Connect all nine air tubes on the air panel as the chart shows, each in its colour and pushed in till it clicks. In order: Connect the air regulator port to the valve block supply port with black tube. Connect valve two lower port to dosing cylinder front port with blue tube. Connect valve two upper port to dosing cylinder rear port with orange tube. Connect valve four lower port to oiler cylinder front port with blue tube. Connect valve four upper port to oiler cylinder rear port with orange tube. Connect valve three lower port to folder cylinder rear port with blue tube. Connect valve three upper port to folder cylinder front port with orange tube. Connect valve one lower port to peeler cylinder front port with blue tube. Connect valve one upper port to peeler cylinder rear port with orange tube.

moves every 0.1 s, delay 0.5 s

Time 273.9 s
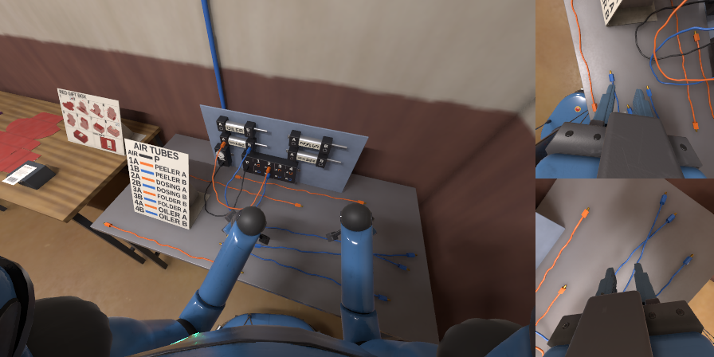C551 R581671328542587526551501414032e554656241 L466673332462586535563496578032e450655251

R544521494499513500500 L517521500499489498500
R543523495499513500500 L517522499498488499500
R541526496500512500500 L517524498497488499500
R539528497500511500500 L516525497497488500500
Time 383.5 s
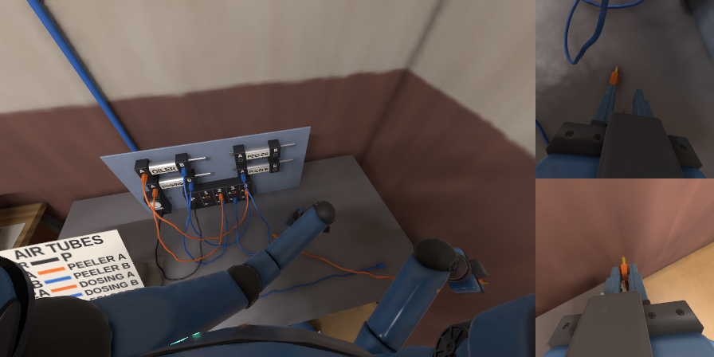C551 R637651281579561490488500401016e548655232 L517696341457588519540500591031e483641277

L485514494506506511500
L487514495505505509500
L492513497503503506500
L495513499501502503500
L497513500501501501500
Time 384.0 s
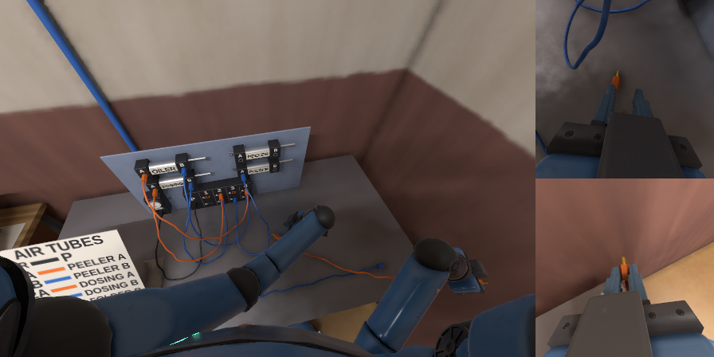C551 R637651281579561490488500401016e548655232 L515699340453585523544500590031e482642275

L498512500
L499511500
L499508500
L500504500
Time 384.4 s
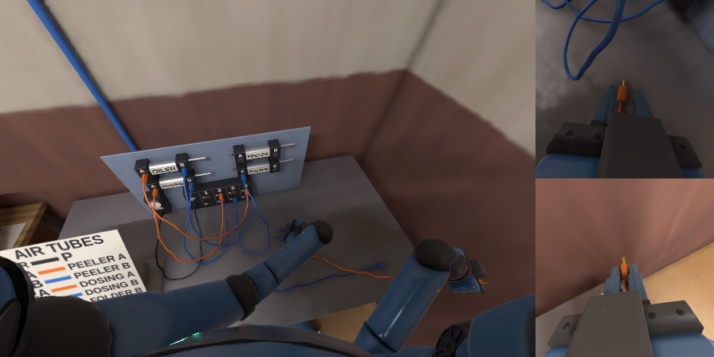C551 R637651281579561490488500401016e548655233 L510705338445577531550500587031e481644272

hold
hold
L500500500500500500469
hold
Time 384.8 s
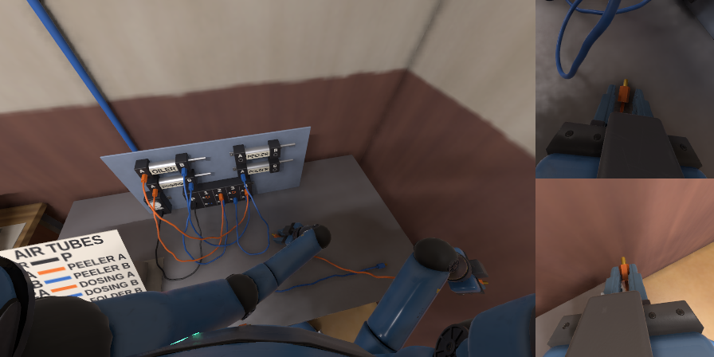C551 R637651281579561490488500401016e548655232 L509711338444576532550500587031e481644272

hold
hold
hold
hold
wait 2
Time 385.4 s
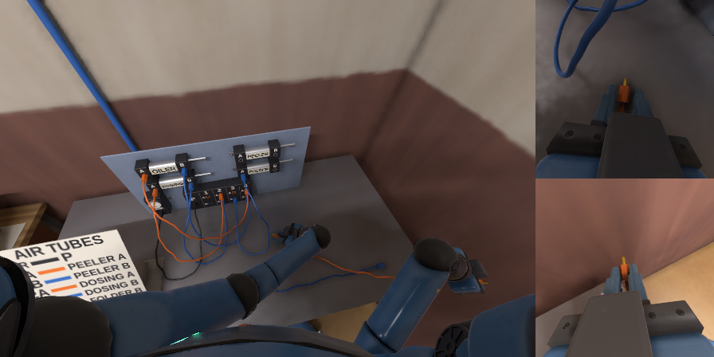C551 R637651281579561490488500401016e548655232 L509711338444577532550500587031e481644272

R500498500 L500489500
R499497502 L499477500
R494497506500496501500 L498466500500502500500
R489497512500492501500 L497458500501504499500
R483497519499487501500 L495456499501506499500
R478497525498484501500 L493457500501508499500
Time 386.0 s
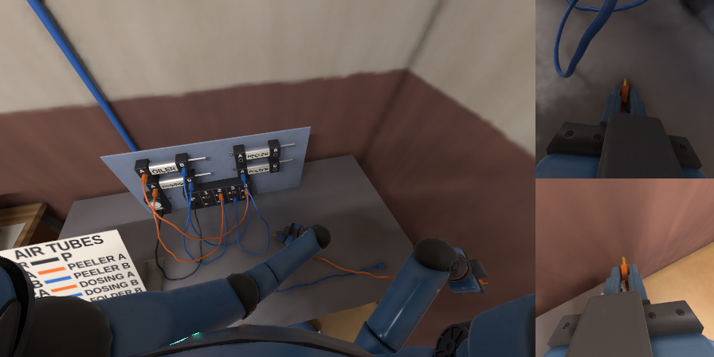C551 R637651281579561490488500401016e548655232 L509711338444577532550500587016e481644272

R476498528498483502500 L492460500501508499500
R476499528499482502500 L492463500501508499500
R475499530499482502500 L492467499502508499500
R473499532498482502500 L492471499502508499500
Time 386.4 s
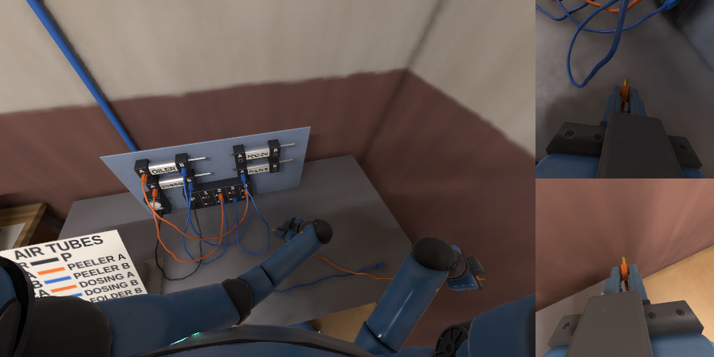C551 R635650283579561494492499400016e548655232 L509699338446577534552499585016e477647269

R471500532498482502500 L491475498501508499500
R469500532499482502500 L491478498501508499500
R467500531499483502500 L491482497502509499500
R464501529498483502500 L491484497502509499500
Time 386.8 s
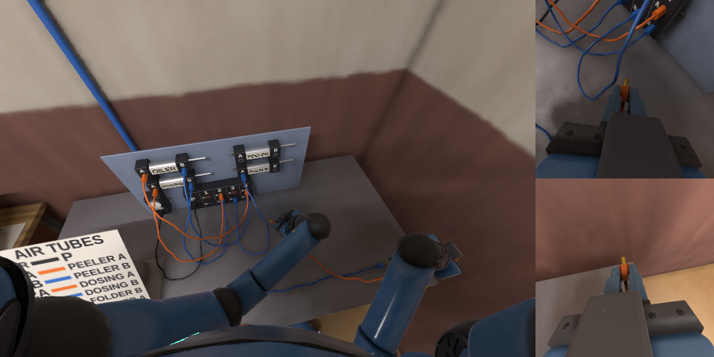C551 R624649296577563513520497402016e548655229 L506679338454578542563496577016e472650265

R461502527498482502500 L490486496501508498500
R460502525499482502500 L490487496501508498500
R459501522499482502500 L490489496501509498500
R457501520498482503500 L490491495501509498500
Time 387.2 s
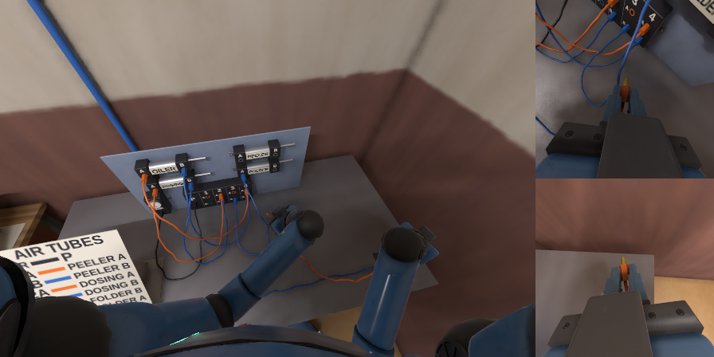C551 R613649309570565529543495410016e550655229 L502668337460578548571493570016e467652262

R456501517498482503500 L490492495502508499500
R456501515498482502500 L491493495502507499500
R457501513498482502500 L490495494501507498500
R457500511498482502500 L490497493501507498500
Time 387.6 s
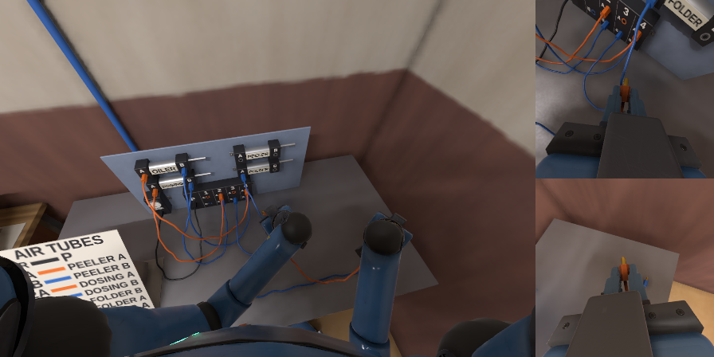C551 R594650322557568547568494427016e552655230 L498661336471578556581489558016e461653258

R457499509498482502500 L490498493501507499500
R457499508499482502500 L490498493501507499500
R457499510499483502500 L490499492501506499500
R456499513498483502500 L491500492501506499500
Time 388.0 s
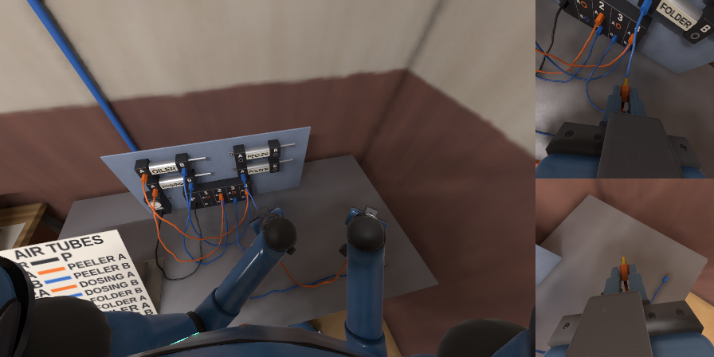C551 R575650330540571558585494448016e554655232 L493657333480577561587486547016e455655253

R455499515498482503500 L491501491501506498500
R455498516498482503500 L490502491501506498500
R455497516498482502500 L490503491501506499500
R457497515498484501500 L491504491501505499500
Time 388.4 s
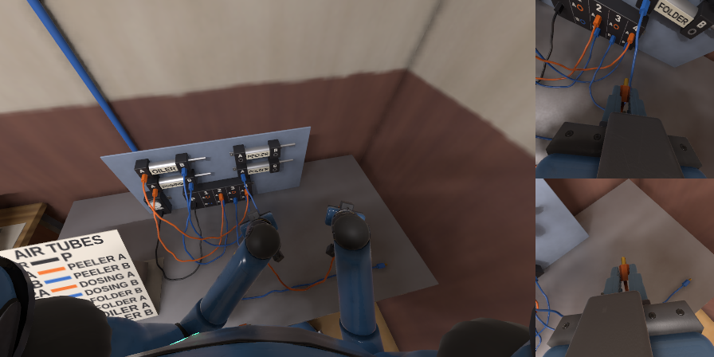C551 R556650335521573565596495473016e555656234 L489656330489576563592483536016e448656247

R466497511499487501500 L493503493501504499500
R477498507499491502500 L495502495
R489499504499495501500 L498501497500501500500
hold
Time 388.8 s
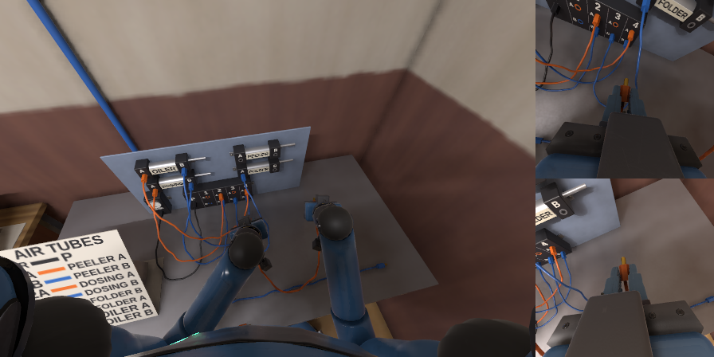C551 R536649341501575566600498500016e552656243 L484657326497576565594481527016e440655239

hold
hold
R500499500
R500496500 L499497500
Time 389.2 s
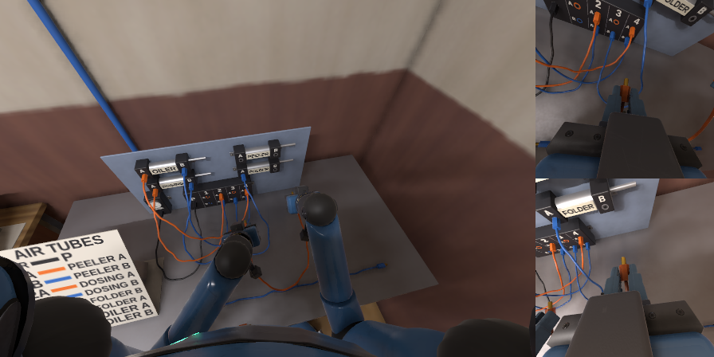C551 R521648346487577563598500520016e549655252 L481658323501575566595479522016e435654232

R500491500e500491499 L500491500e500491500
R500484500e501482497 L500483500e500482499
R500478499e500478499 L500478499e500478500
R500474499e499479503 L500474499e502480502
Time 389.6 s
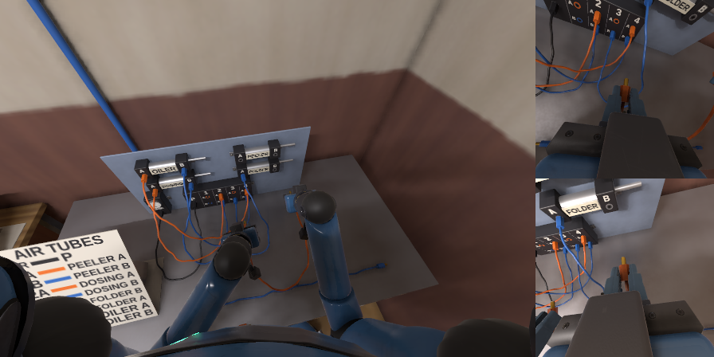C551 R520649347486577562598500521016e549655253 L481658323502575566596479521016e435654232

R500474500e499479503 L500474500e503481503
R500478500e500480501 L500479500e501480501
R500481500e501480499 L500481500e500480499
R500480500e500480499 L500480500e500480500
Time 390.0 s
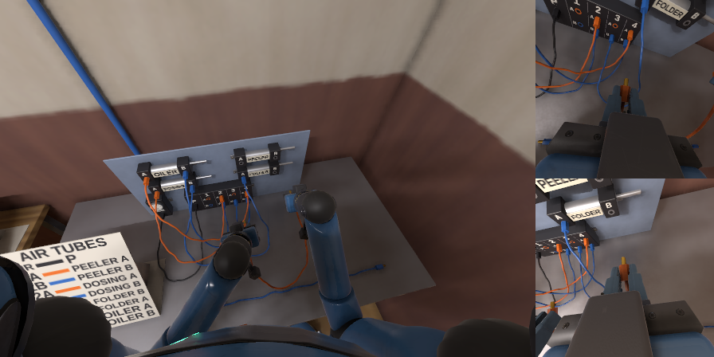C551 R520648347486577562598500521016e549656253 L481658323502575566596479521016e435655232

R500481500e501480499 L500480500e500480499
R500480500e500480499 L500480500e500480500
R500479500e500480499 L500480500e500480500
R500481500e501480498 L500481500e499480499
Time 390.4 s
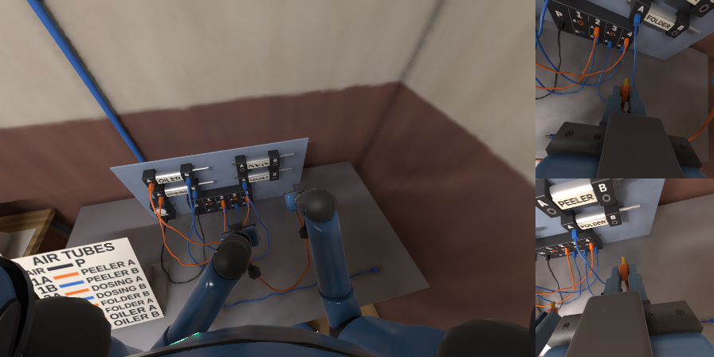C551 R520647347486577562598500521016e548656254 L481657323502575566596479521016e436655233

R500486500e502481494 L500486500e497479497
R500493499e502488495 L500493499e497487497
L500498499
R500499500
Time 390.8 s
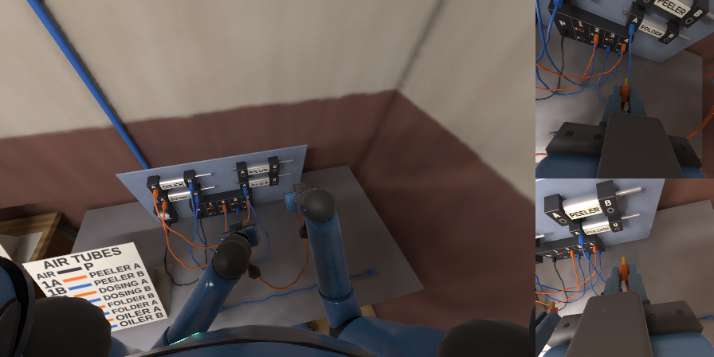C551 R520647347486577562598500521016e548656254 L481657323502575566596479521016e435655233

hold
hold
hold
R497507502 L496508497
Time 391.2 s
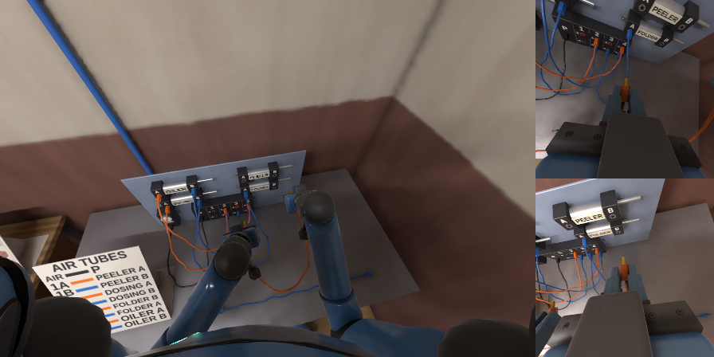C551 R520649347486577562598500521016e549655252 L481659323502575566595479521016e435654232

R494517505 L491519493
R491528508501500500500 L487531491
R490536509 L486540490
R491541509 L487546489
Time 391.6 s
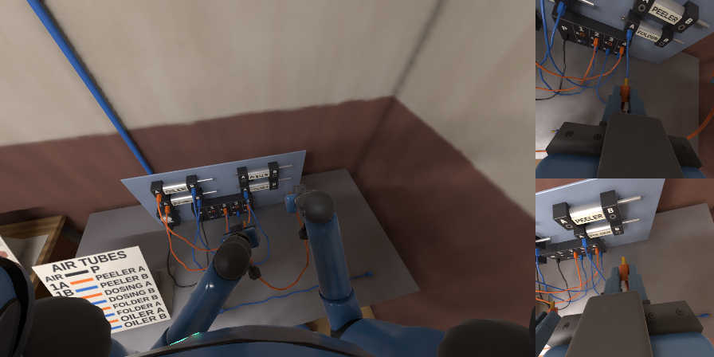C551 R520649347486577562598500521016e549655253 L481658323502575566596479521016e435654232

R492542510 L489548490
R493543510 L492548493
R494542510 L493546499
R495531510 L494536515
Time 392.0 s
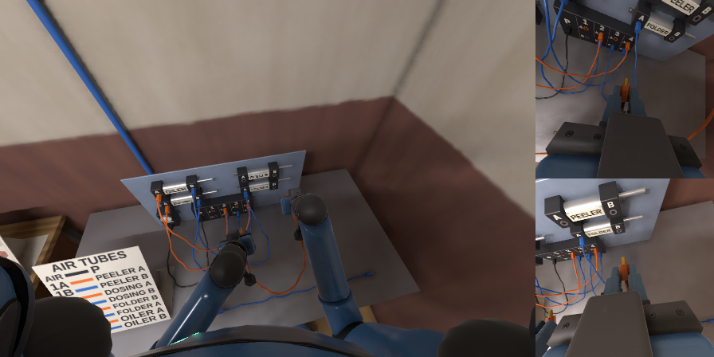C551 R517656349486577563598500521016e549655250 L478667321501575566596479521016e429652225

R496518510 L495524530
R496508511 L495514539
R497503510 L495508543
R497501509 L495505544
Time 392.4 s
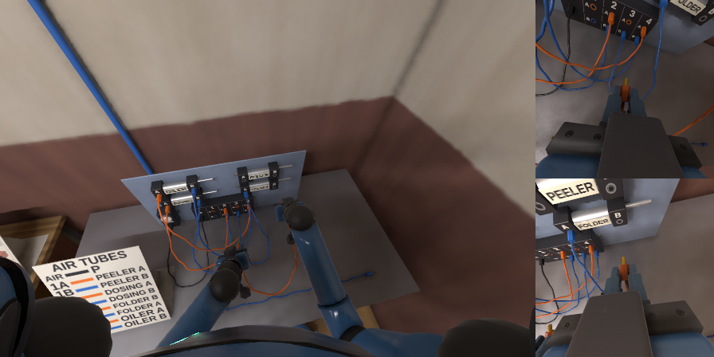C551 R513677354487577563598500521016e551655247 L473691317502575566596479521016e423648215

R497501509 L495505543
R496501510 L496507541
R496503512 L497510539
R496505515 L498516534
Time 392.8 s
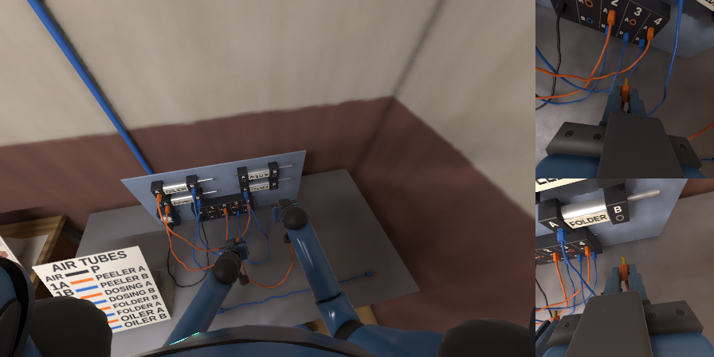C551 R511684359486576563598500521016e550655249 L470701331502575566595479521016e432651219

R496507517 L499521527
R496507516 L500520519
R497506512 L501515513
R499502506 L501508506
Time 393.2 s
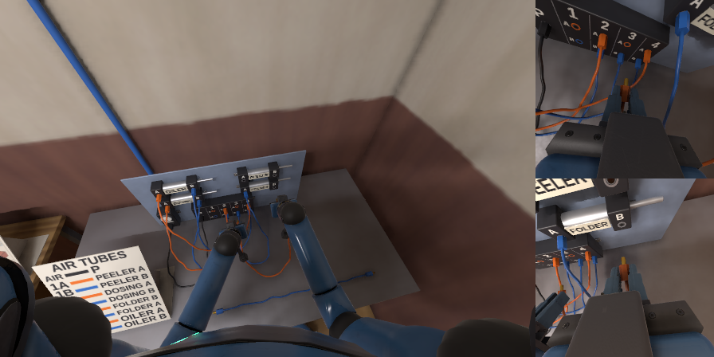C551 R510685363486576563598500521016e548655253 L468704350502575566596479521016e442655233

R500499501
L500499499
hold
hold
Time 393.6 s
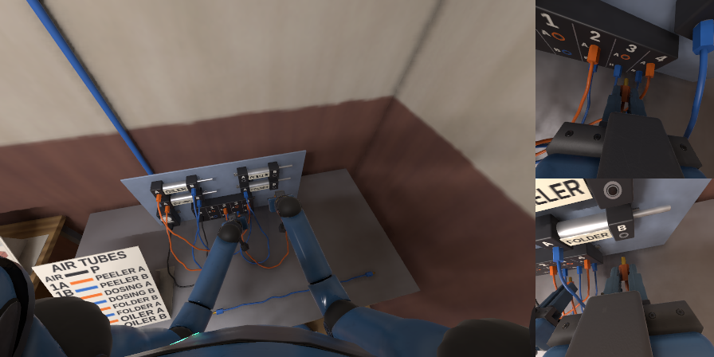C551 R508688370486577563598500521016e546653259 L468712360502575566596479521016e446656245

R500500508 L497499507499501500500
R501500515501499501500 L493499513
R501499517 L492500515499502500500
R500499515 L493500515
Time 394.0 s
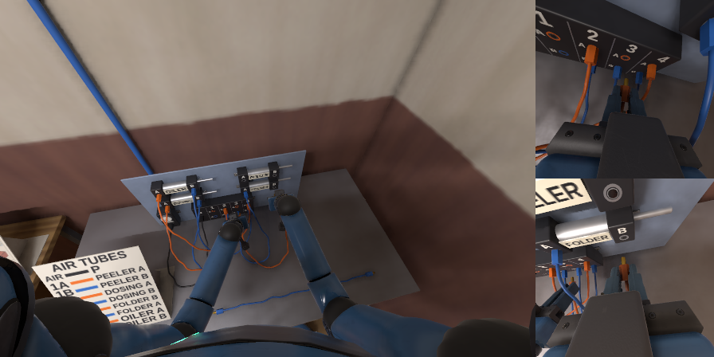C551 R508689371486577563598500521016e545653261 L468714362502575566596479521016e447656247

R499499512 L495500512
R499499509 L497499509
R499499508 L498499507
R499499507 L498499507
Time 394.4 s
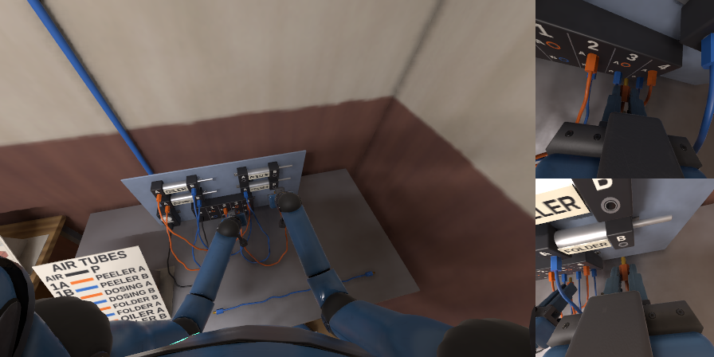C551 R508689375485576563598500522016e545652263 L466714365502575566596479520016e447656250

R499499505 L499499506
hold
R500499503501500500500
hold
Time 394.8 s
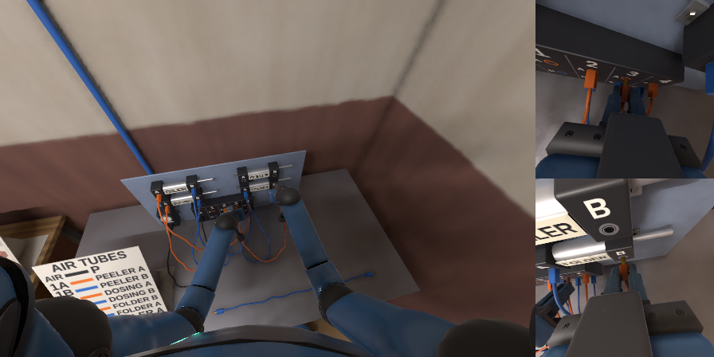C551 R508689381485576563598501522016e543651268 L464714371503576565596480519016e448655255

R499499504
R499500506 L500500505
R498500508502500500500 L499500508502500500500
R498501510 L499501510
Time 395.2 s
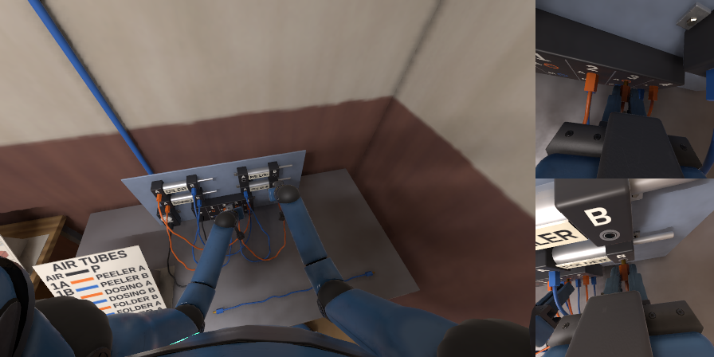C551 R507689382485576563597501522016e543650271 L463714373503576565596480519016e448655258

R498501512503500501500 L498502513503500500500
R497502514503500501500 L498502515
R497502515503500501500 L498502515503500500500
R497502514
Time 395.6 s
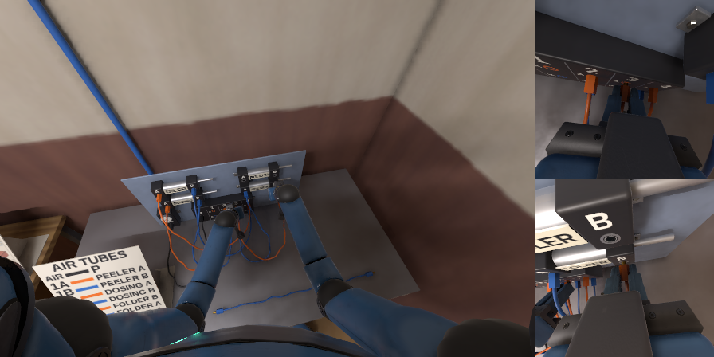C551 R507689383485576563597500522016e543650271 L463714373503576565596480519016e448655258

L499502512
hold
hold
R499500507500500500500 L500500507499500500500
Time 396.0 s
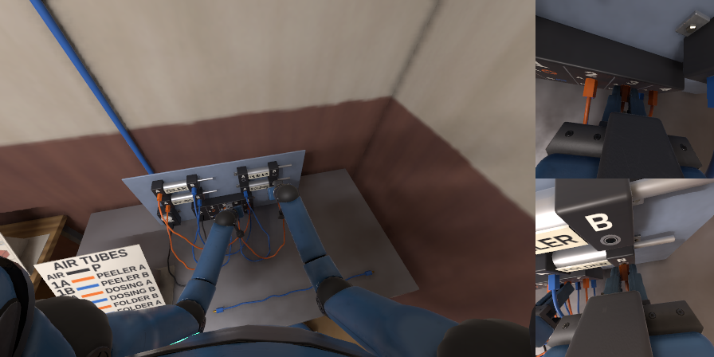C551 R507689386485575565597500522017e542649274 L462715377503574567596479519016e448655262

R500499502498500499500 L500499502498500500500
R500499499 L501499500499501500500
R500499498 L501499499
L501499499
hold
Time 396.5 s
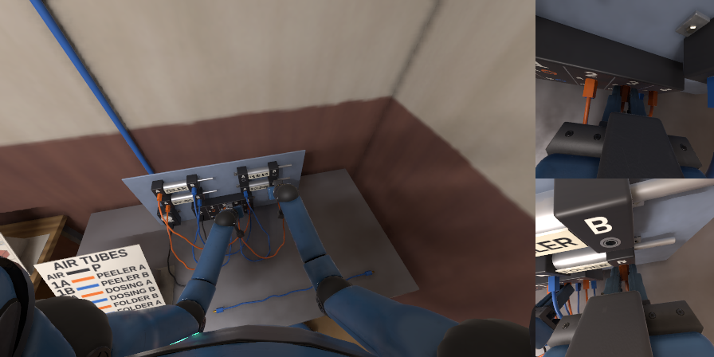C551 R507689386485574565597501522016e542649275 L462715377503574567596479519016e448655262

hold
R500499498500500500511 L501499499500500500511
hold
hold
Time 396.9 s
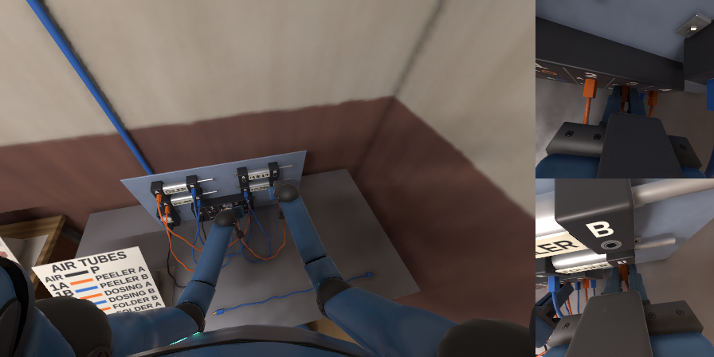C551 R507689383485576563597500522016e543649271 L463714374504576565596479519016e448655258

hold
hold
hold
R501497496 L499496495
R503493489 L500490488
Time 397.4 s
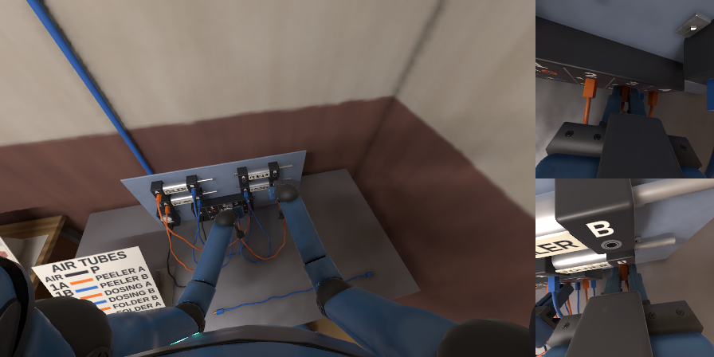C551 R507689383486576564598500522016e543649271 L463714374503576565596479519020e448655257

R504490481 L501485478
R505487474 L502480470
R506488473 L504481463
R506493477 L506486458
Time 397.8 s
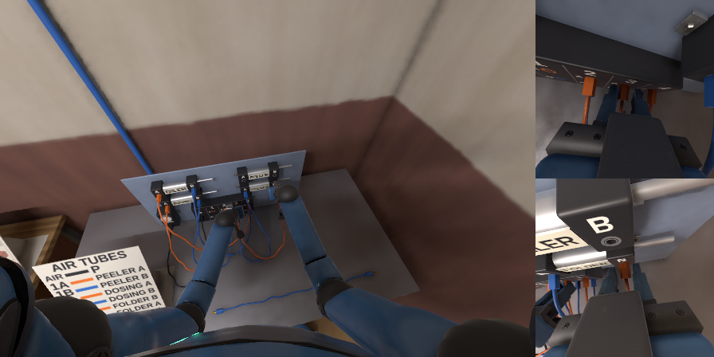C551 R507689383485576564597500522027e542650271 L463714374504575565596479519027e448655258

R505498481 L507491456
R504500484 L508493456
R504500484 L508494455
R504500483 L508494455
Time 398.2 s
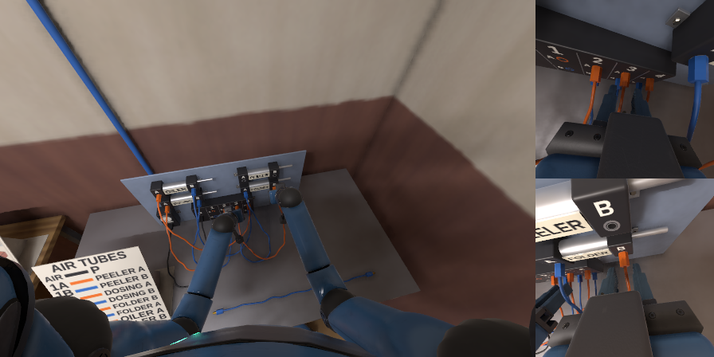C551 R509685375485576563597500522027e545652263 L464708364504576565596479519027e447656247

R504500483 L508494455
R504500482 L508494455
R506499478500502500500 L506495455
R510498473499505500500 L502498457499499500500
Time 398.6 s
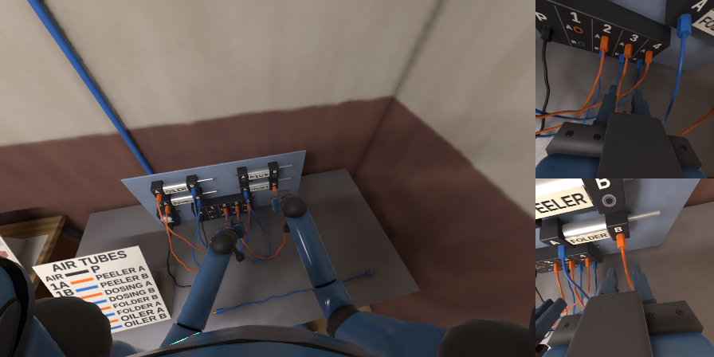C551 R511683366485576564597500522027e547654256 L467703346503576565596479519027e442655231

R516498467498510501500 L498501464498496501500
R523499461497514501500 L497504476496492502500
R529500459496516500503 L499507486495489502503
R532501460496517500500 L501507490495487503500
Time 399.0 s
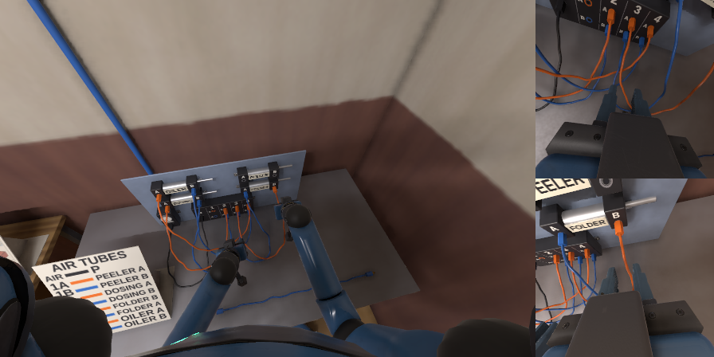C551 R513683359485576564597500522027e550655249 L470700325503575566596479519027e431650216

R533501463496517501505 L500506492494487503505
R534500468496517501500 L499505492494487503500
R535498473496517500500 L497504492494487503500
R535497477496517500500 L496503492495488503500
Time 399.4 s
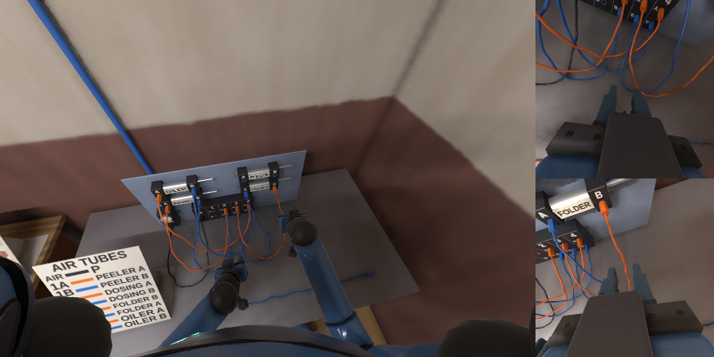C551 R520682344494577563600501508027e556656236 L470700310498577563595481526027e418645214

R536496480497518500500 L495503492495488503500
R536495483497518500500 L494502493494488502500
R532495486496515500500 L494501494495490502500
R526496490497512500500 L495501495496492502500
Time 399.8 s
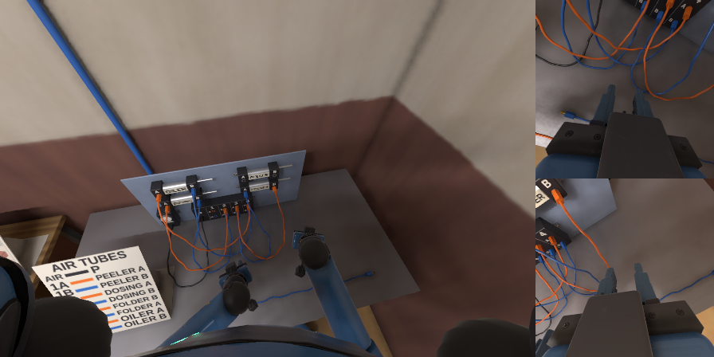C551 R535682327508581558598502482032e561654222 L469703305483582555588488545032e418648222

R517497495498508500500 L497500497498494501500
R507499498499504500500 L498500499499497501500
hold
hold
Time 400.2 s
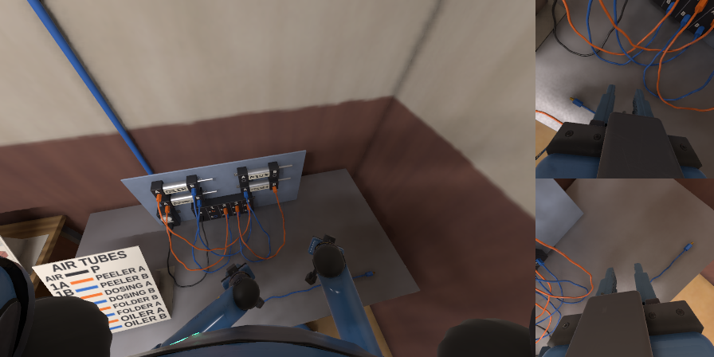C551 R551680318522584550590502457032e562652216 L468704302470585544579496562032e423651226

hold
R511501499500505500500 L497501495500494500500
R522504497500511500500 L495502489500487499500
R527506496499514501500 L494503487500484499500
